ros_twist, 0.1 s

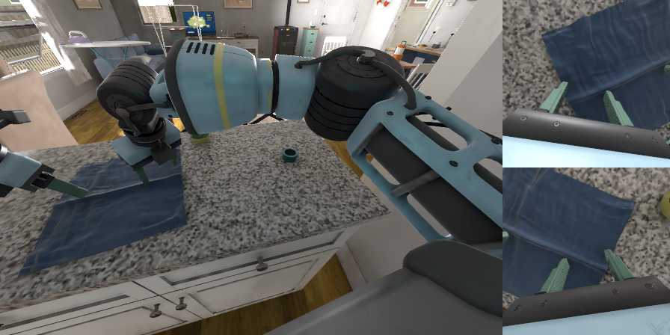R 569 95 963, 26 19 -95, 59 -81 0, 68. L 569 286 963, 27 -18 -95, -57 -82 -1, 67. Camera 212 -27 1253, 69 -23 -69, -32 -95 0

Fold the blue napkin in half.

right_twist: {linear: {x: 0.016, y: -0.022, z: 0.021}, angular: {x: 0.03, y: -0.05, z: -0.59}}
right_gripper: {position: 0.058}
left_twist: {linear: {x: 0.019, y: 0.025, z: 0.021}, angular: {x: -0.02, y: -0.07, z: 0.65}}
left_gripper: {position: 0.057}
